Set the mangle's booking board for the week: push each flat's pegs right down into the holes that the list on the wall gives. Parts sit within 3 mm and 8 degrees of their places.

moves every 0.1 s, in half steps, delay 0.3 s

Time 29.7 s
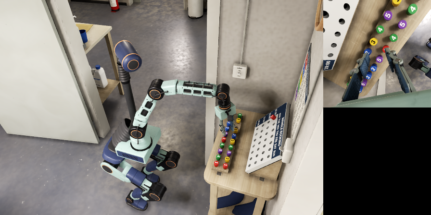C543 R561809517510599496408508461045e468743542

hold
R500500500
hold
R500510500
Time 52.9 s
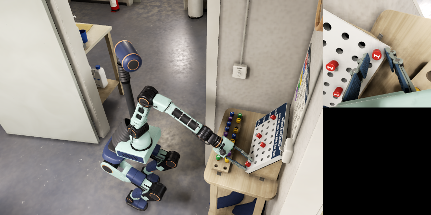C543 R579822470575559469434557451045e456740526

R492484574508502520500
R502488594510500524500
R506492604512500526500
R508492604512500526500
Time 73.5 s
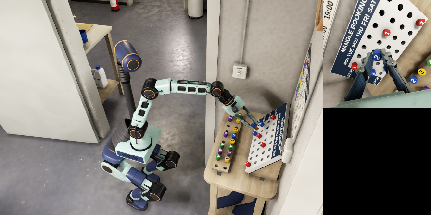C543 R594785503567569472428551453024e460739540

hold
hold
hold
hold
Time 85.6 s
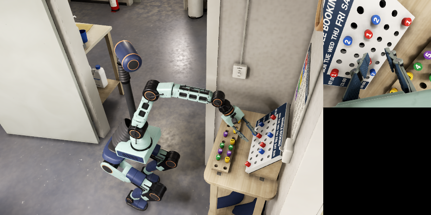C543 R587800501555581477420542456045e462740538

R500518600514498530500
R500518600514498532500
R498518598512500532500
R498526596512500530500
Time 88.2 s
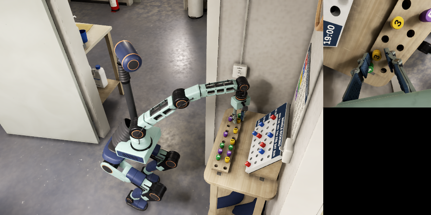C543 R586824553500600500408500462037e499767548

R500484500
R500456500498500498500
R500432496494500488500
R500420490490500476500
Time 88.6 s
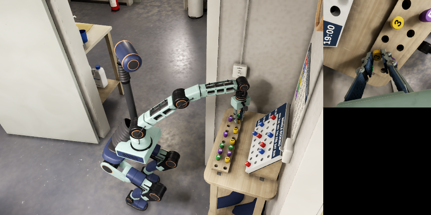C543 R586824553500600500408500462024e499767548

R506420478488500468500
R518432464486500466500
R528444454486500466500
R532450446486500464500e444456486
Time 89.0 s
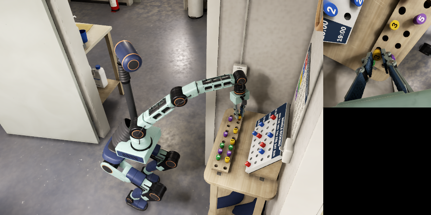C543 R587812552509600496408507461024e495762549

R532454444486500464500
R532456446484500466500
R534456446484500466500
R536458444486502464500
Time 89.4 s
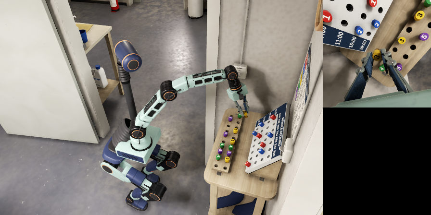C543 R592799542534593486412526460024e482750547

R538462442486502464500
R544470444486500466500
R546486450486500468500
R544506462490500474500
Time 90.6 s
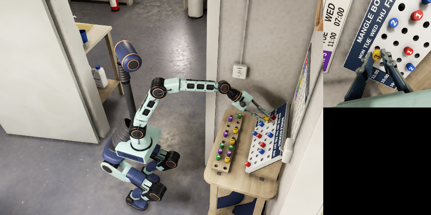C543 R611788518575559469435557451024e470743546

R522516490
R522518492
R522518490
R526522488500502500500
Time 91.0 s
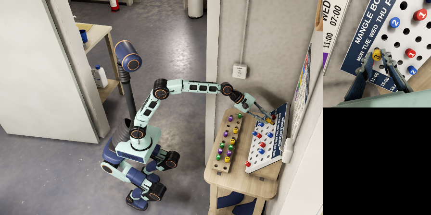C543 R615791516575559469435557450024e474746545

R528524486
R522520488
R514514492
R508508496
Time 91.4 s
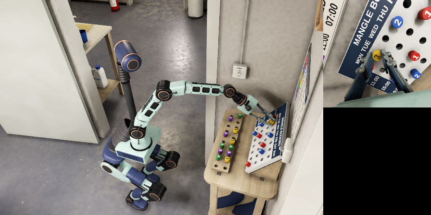C543 R619793515575559469435557451024e478748545

R500504498
hold
R500502498
hold
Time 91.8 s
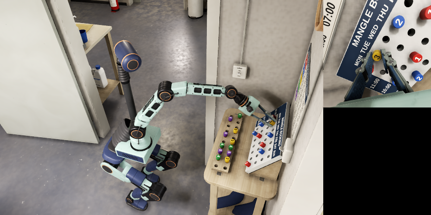C543 R620794514575558468434557451024e480749545

hold
R500502498500500500521
hold
hold
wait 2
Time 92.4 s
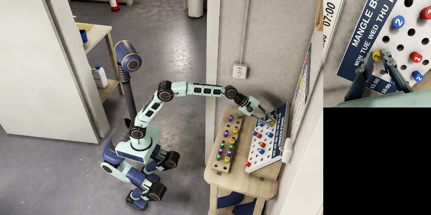C543 R620794514575558469435557450024e479749545

hold
R490492506500500504500
R470476514502500508500
R452472520506500516500
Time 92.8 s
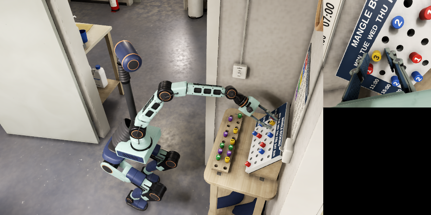C543 R620795514575558468435557451045e479749545

R442486522512500526500
R440506524514500532500
R440520526514498534500
R442530526514498534500
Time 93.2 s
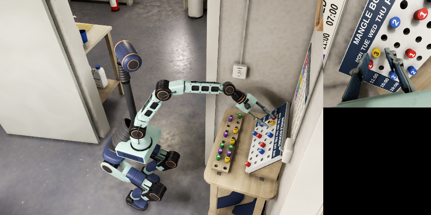C543 R614791517571563470431554452045e476747545

R444534524514500534500
R446538524514500536500
R446538522514500536500
R446538522516500534500
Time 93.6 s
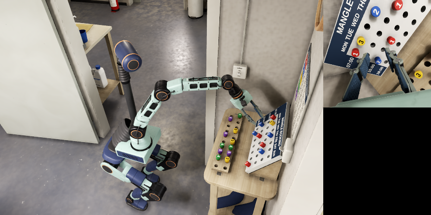C543 R601794522554581477420541456045e475746543

R446540522516500534500
R450544520514500534500
R456550518514500534500
R464554514514500532500
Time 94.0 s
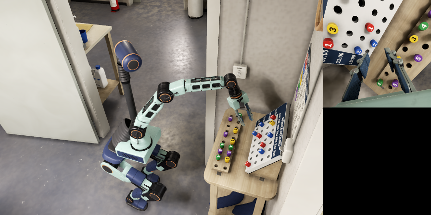C543 R589801527532594487412524460045e479749541

R478556508510500528500
R490542504508500518500
R498520502504500508500
hold
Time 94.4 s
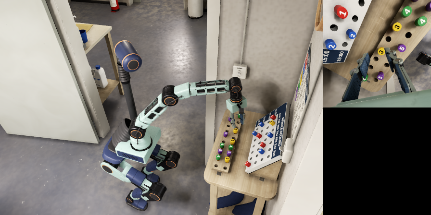C543 R579811531508600497408507461045e486754539

hold
hold
R502520502
R502538504
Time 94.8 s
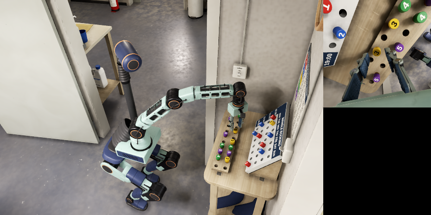C543 R578817532500600500408500462045e491759538

R500538502
R500526500
R500514500
hold
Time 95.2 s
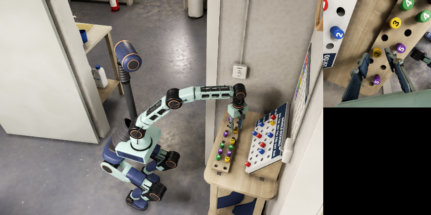C543 R578821532500600500408500462045e490758538

R500500500
hold
R500500500500500500460
R500500500500500500460
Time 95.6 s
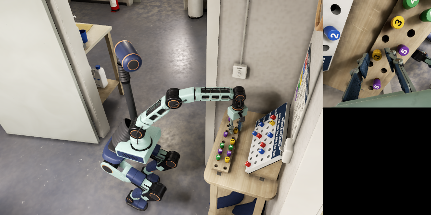C543 R578825532500600500408500462045e490758538

R500500500500500500460
R500500500500500500464
hold
hold
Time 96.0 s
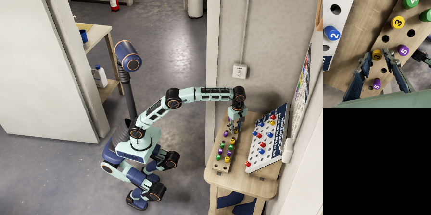C543 R578825532500600500408500462030e490758538

R500496500
R500474500
R498450500498500496500
R494444502492500484500
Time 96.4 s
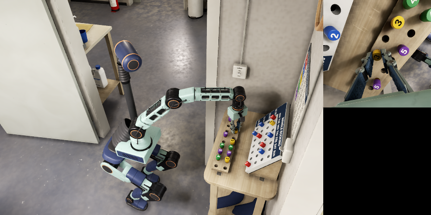C543 R578825532500600500408500462024e490758538

R492450500488500472500
R494458492486500466500
R500468482486500466500
R508478476486500466500
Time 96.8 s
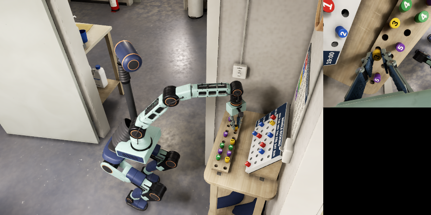C543 R578815532508600497408506461024e486754540

R512486474486500466500
R512494470486500468500
R514500468484500466500
R516504468484502466500
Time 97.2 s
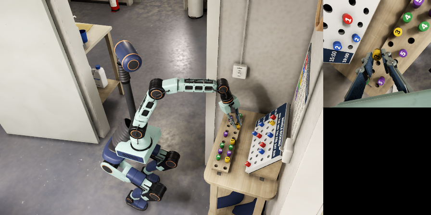C543 R578809528534593486412526460024e468742543

R518506470486502466500
R522514470486500466500
R524518472486500468500
R524522480488500472500
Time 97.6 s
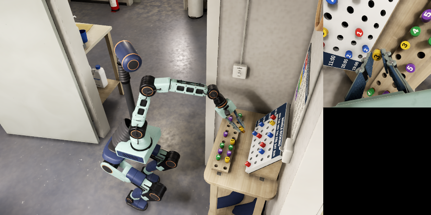C543 R581809521556580476421542456024e457738545

R524524486490500476500
R516518496494500484500
R506508502
hold
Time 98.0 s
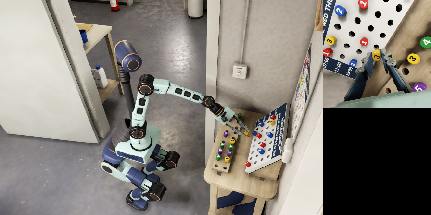C543 R586814515572562469432555451024e454737547

R500500496500500500500
hold
hold
R512508494
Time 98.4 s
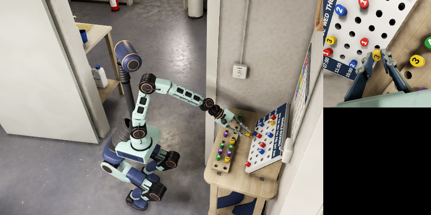C543 R588816515575558468435557450024e456737550

R522518486
R526522486
R524518490
R522516490
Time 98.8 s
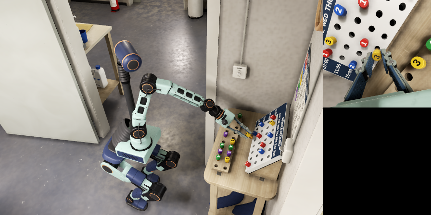C543 R589817514575558468435557450024e457738550

R522516490
R524520488
R524520488
R518516490
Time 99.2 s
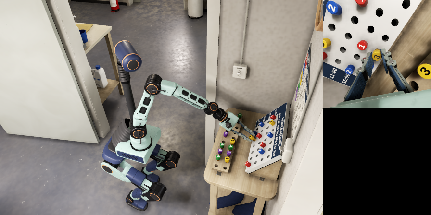C543 R594820512575558469435557450024e463740550

hold
R506508496
R500502498
hold
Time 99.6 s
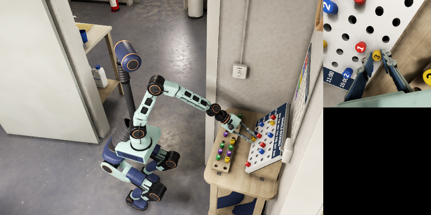C543 R597823511575558468435557450024e468742550

R500502498
hold
hold
R500502498500500500521
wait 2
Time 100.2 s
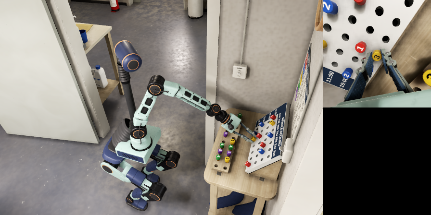C543 R597823511575558469435557450024e467742550

hold
hold
hold
R492492504502500502500
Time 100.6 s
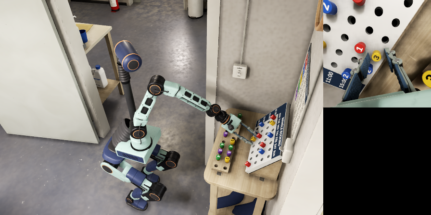C543 R597823511575558469435557450045e467742550

R476478510502500506500
R466468508504502514500
R466472508510502526500
R466478506514500532500
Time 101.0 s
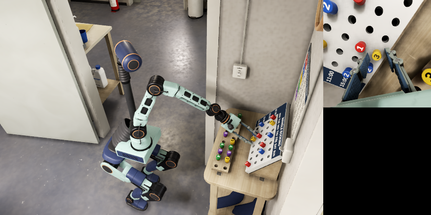C543 R596822511574559469434557451045e466742549

R466480506514498534500
R466482504514498534500e508506470
R466486500516498534500
R464486494516500534500
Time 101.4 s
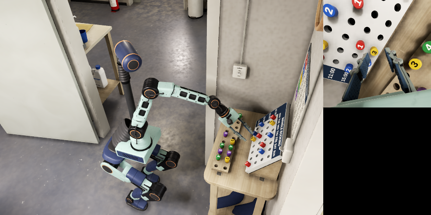C543 R588816513561574473424547455045e460739541

R464490494514500534500
R464492494514500532500
R464494494514500532500
R466502492514500534500
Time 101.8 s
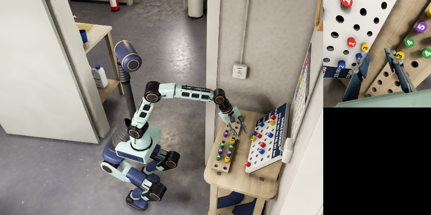C543 R580812513541590483414531459045e463741535

R468512492512500534500
R474522492512500532500
R486532494512500528500
R496532496508500520500
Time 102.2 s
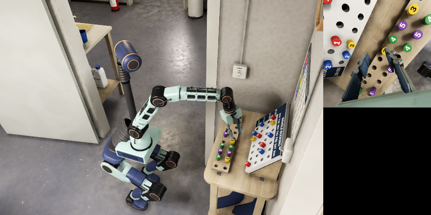C543 R572811512518598493409514461045e471746531

R498516500502500510500
hold
R500500500
hold
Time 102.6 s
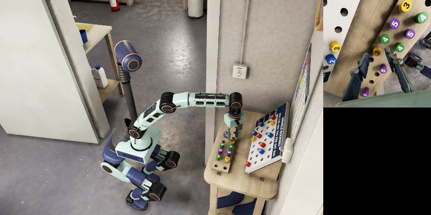C543 R570817511500600500408500461045e482754526

hold
R502520500
R504538500
R502540500
R500528500
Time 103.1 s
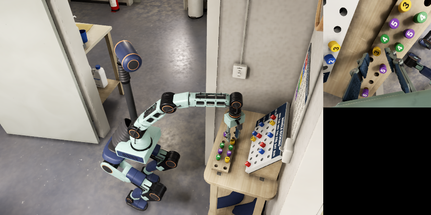C543 R569817511500600500408500461045e483755526

R500514498
hold
hold
hold
